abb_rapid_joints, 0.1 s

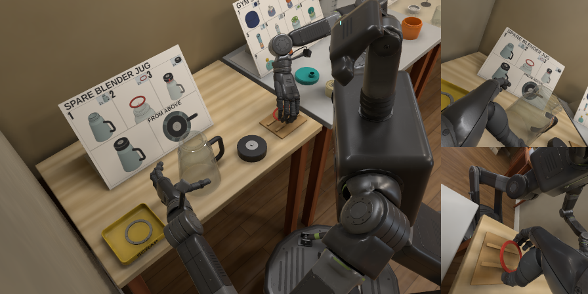R joints 91 107 -97 130 122 -75 -109, 223 -337 49, 18 10 -98, -49 87 0, 70, tips 15 5 124, 21 89 125, 4 90 125, -13 84 122, -28 85 109. L joints 55 44 -55 107 91 -30 47, 491 8 124, -24 -90 -37, -97 26 0, 96, tips 13 27 114, 21 -120 115, 4 -121 116, -12 -122 112, -28 -116 93. Torso joints 206. Base. Camera 233 613 940, 16 -65 -75, -99 -15 -8
T_ROB_R: MoveAbsJ [91.0,106.6,-96.9,130.2,122.2,-74.9,-108.6], vmax, fine, tool0;
T_ROB_R: g_MoveTo 69.6;
T_ROB_R: Set_thumb [15.5,5.0,124.1];
T_ROB_R: Set_index [20.7,89.3,125.0];
T_ROB_R: Set_middle [4.2,90.0,125.3];
T_ROB_R: Set_ring [-12.6,84.4,121.5];
T_ROB_R: Set_little [-27.6,84.9,109.0];
T_ROB_L: MoveAbsJ [54.7,44.0,-55.4,107.0,91.1,-30.4,46.7], vmax, fine, tool0;
T_ROB_L: g_MoveTo 96.0;
T_ROB_L: Set_thumb [13.2,26.7,114.1];
T_ROB_L: Set_index [20.9,-120.3,114.8];
T_ROB_L: Set_middle [4.2,-120.9,115.9];
T_ROB_L: Set_ring [-12.3,-121.6,112.3];
T_ROB_L: Set_little [-27.9,-115.8,93.5];
Set_torso [205.6];
Set_base [0.0,0.0,0.0];

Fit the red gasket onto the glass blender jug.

T_ROB_R: MoveAbsJ [91.3,106.6,-96.2,130.4,122.6,-75.6,-108.0], vmax, fine, tool0;
T_ROB_R: g_MoveTo 67.9;
T_ROB_R: Set_thumb [15.5,6.1,124.1];
T_ROB_R: Set_index [20.7,88.2,125.0];
T_ROB_R: Set_middle [4.2,89.7,125.3];
T_ROB_R: Set_ring [-12.6,83.5,121.5];
T_ROB_R: Set_little [-27.8,85.5,108.7];
T_ROB_L: Set_thumb [14.9,27.2,113.5];
T_ROB_L: Set_index [20.8,-120.3,114.8];
T_ROB_L: Set_middle [4.2,-120.9,115.8];
T_ROB_L: Set_ring [-12.2,-121.8,111.9];
T_ROB_L: Set_little [-28.1,-117.6,91.6];
Set_base [-0.2,0.1,0.0];
